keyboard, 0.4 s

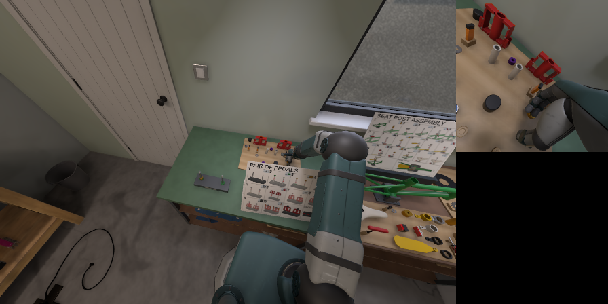R 383 811 545, -5 98 -16, 30 17 94, 34, tips 15 23 124, 24 71 126, 7 74 126. Base. Head 25 52. Camera 858, 0 79 62, 100 0 0

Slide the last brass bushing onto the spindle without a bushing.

> r2 x1 middle 0 -1 -1
